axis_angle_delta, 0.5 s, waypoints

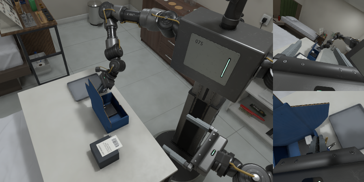R 376 -487 125, 55 -26 -79, -42 -91 0, 8. L 527 113 507, 0 -100 -7, -97 -2 26, 110. Base. Camera 861 216 1014, -53 -44 -72, -67 74 5

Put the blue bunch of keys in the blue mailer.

right position: 4.6 11.3 -0.6; rotation: 0.01 -0.01 1.00 33.5; gripper: 0.5
left position: 0.0 0.0 0.0
base: 0.0 0.0 0.0
